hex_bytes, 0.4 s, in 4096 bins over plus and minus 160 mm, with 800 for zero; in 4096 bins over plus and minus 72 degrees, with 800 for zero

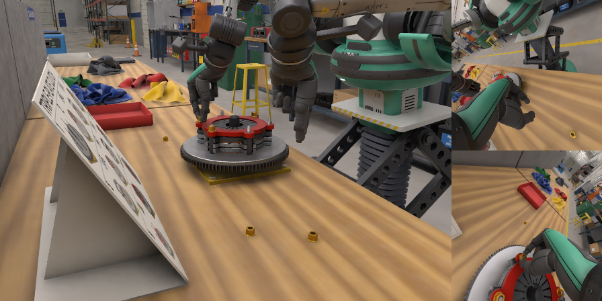R -60 221 905, 2 100 0, -52 1 86, 0, tips 16 36 124, 16 59 126, 6 44 71, -10 40 63, -21 39 57. L 126 182 626, 0 100 0, -29 0 -96, 9, tips 15 -30 124, 15 -64 125, 6 -43 74, -10 -40 66, -21 -39 59. Base. Camera 342, 0 32 95, 100 1 0

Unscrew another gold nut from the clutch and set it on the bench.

80780C8007F97F72FBFEC8008008008008008008018037CF8027FE7CD80380C7DF800800800800800800E87800800800800800800800800800800800800800800800800800800
